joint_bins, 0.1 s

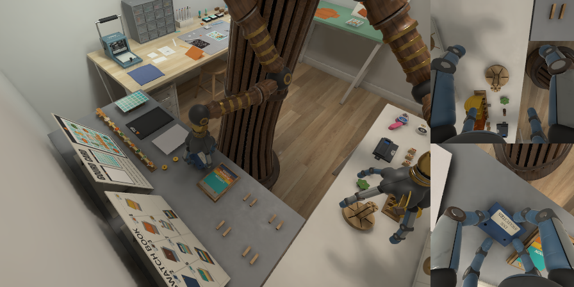R joints -87 42 137 126 -27 -93 -91, 353 -313 31, 0 0 -100, 85 52 0, 79, tips 0 -50 179, 46 0 178, 0 49 178, -46 0 178. L joints 55 54 -82 102 56 -103 130, 661 285 213, 0 0 -100, 0 -100 0, 195, tips 0 110 179, 110 0 179, 0 -110 179, -110 0 179. Torso joints 506. Base. Camera 927 -275 859, -62 3 -78, 1 100 3

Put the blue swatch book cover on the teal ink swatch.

128 128 128 128 128 128 128 84 128 128 128 128 128 128 128 128 128 128 128 128 128 128 128 128 128 128 128 255 128 128 128 128 128 128 128 128 128 128 128 128 128 128 128 128
